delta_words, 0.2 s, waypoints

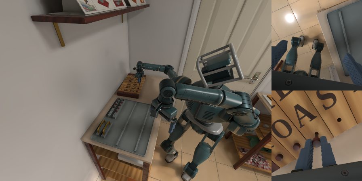R 35 763 1169, 0 100 0, 57 0 82, 16. L 121 495 389, 0 100 0, -61 0 79, 110. Base. Camera 854, -1 60 80, 100 1 0

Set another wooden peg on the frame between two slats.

R down 12 tipaway 0 close 16 L right 0 B500500500
